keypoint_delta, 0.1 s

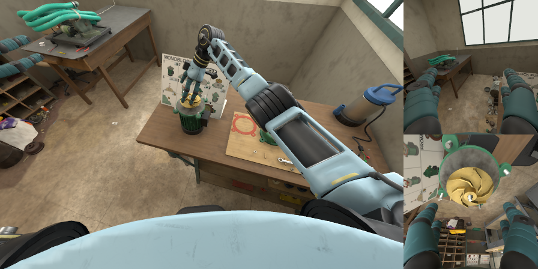R -67 403 486, -44 89 -7, 11 -2 -99, 112, tips 19 -65 132, 19 64 131, -19 65 131, -19 -65 132. L -455 147 320, -12 7 99, 98 14 11, 112, tips 19 66 131, 19 -66 131, -19 -66 131, -19 66 131. Base. Camera 674, 0 84 53, 100 0 0

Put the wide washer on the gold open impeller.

R508499500503501499500499499t500502500i500498500m500498500r500501500 L500500500i500500500m500500500 B500500500
